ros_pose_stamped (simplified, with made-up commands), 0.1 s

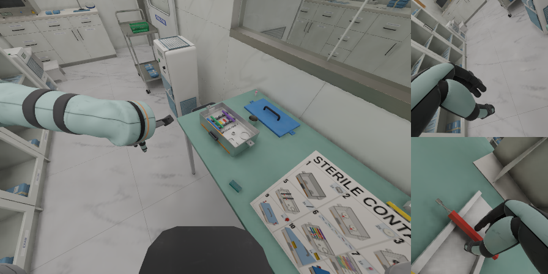R 185 -651 21, 4 -6 -100, -50 86 -7, 13, tips 12 21 105, 13 57 105, 6 37 62. L 387 203 227, 0 0 -100, -64 -76 0, 24, tips 12 -21 105, 18 -57 105, 4 -57 105. Base. Head 0 44. Camera 140 -2 581, 62 0 -78, 0 -100 0
right_pose: {position: {x: 0.1851, y: -0.6506, z: 0.0210}, orientation: {x: -0.258, y: 0.966, z: -0.032, w: 0.010}}
right_gripper: {position: 0.0128}
right_thumb: {thumb_x: 0.0122, thumb_y: 0.0212, thumb_z: 0.1050}
right_index: {index_x: 0.0128, index_y: 0.0568, index_z: 0.1054}
right_middle: {middle_x: 0.0057, middle_y: 0.0365, middle_z: 0.0625}
left_pose: {position: {x: 0.3868, y: 0.2030, z: 0.2270}, orientation: {x: 0.939, y: -0.343, z: -0.002, w: 0.000}}
left_gripper: {position: 0.0235}
left_thumb: {thumb_x: 0.0122, thumb_y: -0.0213, thumb_z: 0.1049}
left_index: {index_x: 0.0180, index_y: -0.0574, index_z: 0.1050}
left_middle: {middle_x: 0.0036, middle_y: -0.0574, middle_z: 0.1051}
base: {forward: 0.0000, left: 0.0000, turn_left: 0.000}
head: {pan: 0.001, tilt: 0.769}

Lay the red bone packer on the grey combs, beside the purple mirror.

right_pose: {position: {x: 0.1849, y: -0.6506, z: 0.0212}, orientation: {x: -0.258, y: 0.966, z: -0.032, w: 0.010}}
right_gripper: {position: 0.0082}
right_thumb: {thumb_x: 0.0132, thumb_y: 0.0262, thumb_z: 0.1050}
right_index: {index_x: 0.0128, index_y: 0.0538, index_z: 0.1054}
right_middle: {middle_x: 0.0056, middle_y: 0.0365, middle_z: 0.0625}
left_pose: {position: {x: 0.3867, y: 0.2031, z: 0.2268}, orientation: {x: 0.939, y: -0.343, z: -0.002, w: 0.000}}
left_gripper: {position: 0.0231}
left_thumb: {thumb_x: 0.0123, thumb_y: -0.0214, thumb_z: 0.1049}
left_index: {index_x: 0.0179, index_y: -0.0575, index_z: 0.1050}
left_middle: {middle_x: 0.0036, middle_y: -0.0574, middle_z: 0.1053}
base: {forward: -0.0001, left: -0.0001, turn_left: 0.000}
